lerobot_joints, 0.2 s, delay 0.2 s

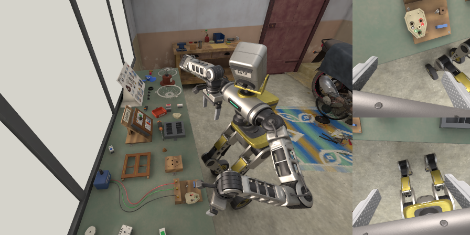R joints 126 11 -81 101 -52 98 -85, 279 23 300, 0 0 -100, 0 -100 0, 110. L joints 50 62 -26 97 -94 109 -17, 435 357 126, 6 -24 -97, -68 -72 14, 110. Torso joints 328. Base. Camera 651 597 808, -23 -74 -63, -94 34 -5
{"right_j1.pos": 126.1, "right_j2.pos": 11.4, "right_j3.pos": -80.8, "right_j4.pos": 100.7, "right_j5.pos": -52.0, "right_j6.pos": 97.6, "right_j7.pos": -85.1, "right_grip.pos": 100, "left_j1.pos": 49.7, "left_j2.pos": 61.8, "left_j3.pos": -26.2, "left_j4.pos": 96.8, "left_j5.pos": -94.0, "left_j6.pos": 109.0, "left_j7.pos": -16.7, "left_grip.pos": 100, "t1.pos": 327.6, "forward.pos": 0.0, "left.pos": 0.0, "turn_left.pos": 0.0}

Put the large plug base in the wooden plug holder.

{"right_j1.pos": 126.0, "right_j2.pos": 11.4, "right_j3.pos": -80.8, "right_j4.pos": 100.7, "right_j5.pos": -52.0, "right_j6.pos": 97.6, "right_j7.pos": -85.1, "right_grip.pos": 100, "left_j1.pos": 57.8, "left_j2.pos": 49.2, "left_j3.pos": -39.3, "left_j4.pos": 90.8, "left_j5.pos": -106.2, "left_j6.pos": 110.5, "left_j7.pos": 8.0, "left_grip.pos": 100, "t1.pos": 327.6, "forward.pos": 0.0, "left.pos": 0.0, "turn_left.pos": 0.0}
